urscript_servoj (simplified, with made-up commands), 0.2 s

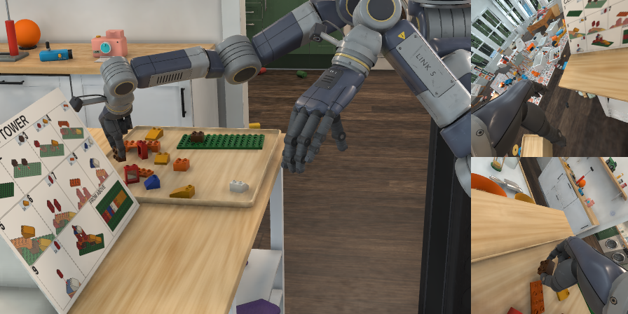R joints 5 68 -47 29 6 -97 87, 653 -267 55, -14 -4 -99, 25 -97 0, 15, tips 15 25 124, 16 67 125, 6 44 63, -10 41 56, -21 41 51. L joints 77 60 -51 131 50 -116 44, 369 345 231, 0 0 -100, -91 -42 0, 96, tips 15 12 123, 21 -106 124, 4 -106 125, -13 -107 122, -28 -104 102. Torso joints 558. Base. Camera 714 1312 617, -20 -91 -36, -97 23 -4
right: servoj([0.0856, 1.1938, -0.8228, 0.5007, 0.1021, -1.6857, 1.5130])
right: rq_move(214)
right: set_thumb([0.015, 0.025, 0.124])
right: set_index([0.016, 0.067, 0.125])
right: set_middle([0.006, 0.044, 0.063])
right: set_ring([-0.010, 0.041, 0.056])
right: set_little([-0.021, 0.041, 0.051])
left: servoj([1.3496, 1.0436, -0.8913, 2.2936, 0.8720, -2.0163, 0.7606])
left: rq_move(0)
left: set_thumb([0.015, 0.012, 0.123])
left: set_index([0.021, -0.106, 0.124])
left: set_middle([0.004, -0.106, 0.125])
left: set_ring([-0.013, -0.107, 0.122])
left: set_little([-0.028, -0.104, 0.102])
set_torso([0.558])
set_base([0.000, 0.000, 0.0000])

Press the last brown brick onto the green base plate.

right: servoj([0.2016, 1.0945, -0.8437, 0.8054, 0.0804, -1.7560, 1.4937])
right: rq_move(254)
right: set_thumb([0.016, 0.037, 0.121])
right: set_index([0.017, 0.056, 0.123])
right: set_middle([0.006, 0.045, 0.063])
right: set_ring([-0.010, 0.043, 0.055])
right: set_little([-0.021, 0.042, 0.050])
left: servoj([1.3497, 1.0439, -0.8905, 2.2948, 0.8728, -2.0172, 0.7612])
